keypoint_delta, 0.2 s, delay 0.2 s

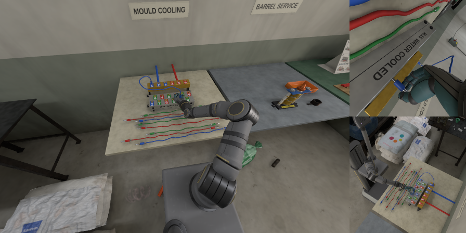R 41 574 660, 27 11 96, -96 2 27, 13, tips 12 25 105, 20 52 106, 6 50 105. Base. Head -9 52. Camera 675, 0 78 62, 100 0 0

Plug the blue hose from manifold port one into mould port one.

R501488501505500498495498501t500498499i501503500m500505501 B500500500
